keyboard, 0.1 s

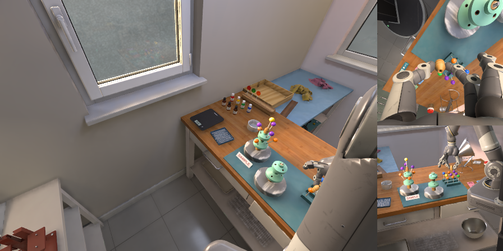R 525 649 302, 3 100 1, 31 -2 95, 20, tips 0 -23 175, 30 95 176, 0 20 178, -30 96 176. Base. Camera 871, 0 70 71, 100 0 0

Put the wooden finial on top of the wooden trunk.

> a13 r7 w19 q8 x15
